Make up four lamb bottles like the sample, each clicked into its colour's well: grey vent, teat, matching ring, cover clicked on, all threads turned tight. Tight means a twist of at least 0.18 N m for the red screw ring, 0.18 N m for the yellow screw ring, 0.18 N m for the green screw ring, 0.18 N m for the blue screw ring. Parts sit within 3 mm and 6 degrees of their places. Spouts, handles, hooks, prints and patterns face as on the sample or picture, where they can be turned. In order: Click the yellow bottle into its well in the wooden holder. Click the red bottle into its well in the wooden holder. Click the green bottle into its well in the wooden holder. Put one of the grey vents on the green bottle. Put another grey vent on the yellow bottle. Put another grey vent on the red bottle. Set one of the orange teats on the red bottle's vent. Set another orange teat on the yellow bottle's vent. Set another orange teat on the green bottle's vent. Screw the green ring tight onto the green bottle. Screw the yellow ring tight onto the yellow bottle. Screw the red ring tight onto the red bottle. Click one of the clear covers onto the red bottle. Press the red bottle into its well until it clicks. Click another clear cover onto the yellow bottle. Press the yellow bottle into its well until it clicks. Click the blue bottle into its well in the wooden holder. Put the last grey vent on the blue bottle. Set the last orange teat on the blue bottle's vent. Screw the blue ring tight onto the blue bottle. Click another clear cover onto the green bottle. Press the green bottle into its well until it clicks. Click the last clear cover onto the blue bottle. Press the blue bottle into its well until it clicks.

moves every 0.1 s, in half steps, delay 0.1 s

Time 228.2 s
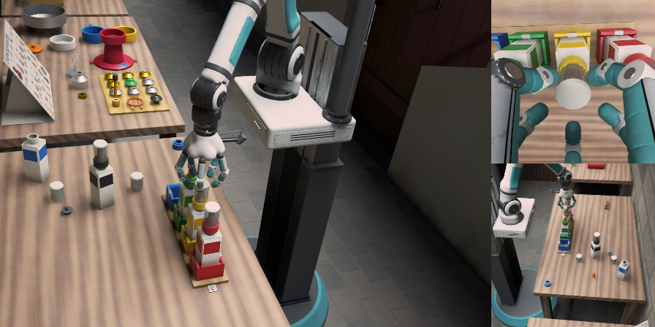C534 R497705536500600499440499420056t500464646i534489647m521529647r479529647l466489647e534574604

R424478539500508500500
R404498550500510500500
R395508554502510500500
R392510556502510500500
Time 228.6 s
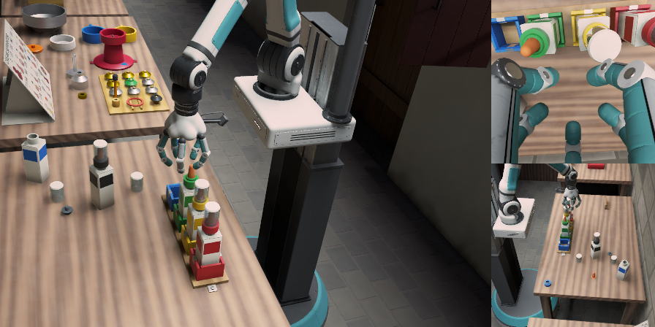C534 R479701545500600499435500424056t500464646i534489647m521529647r479529647l466489647e529574606

R392508558500510502500
R392508558500510502500
R392508558502510502500
R392510556502510502500
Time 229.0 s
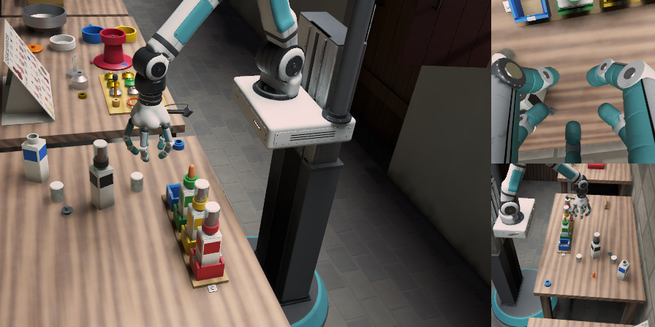C534 R455703557501600499430500429056t500464646i534489647m521529647r479529647l466489647e517578606

R392510556500510502500
R392508558500510502500
R392506558502510500500
R392508556502510500500
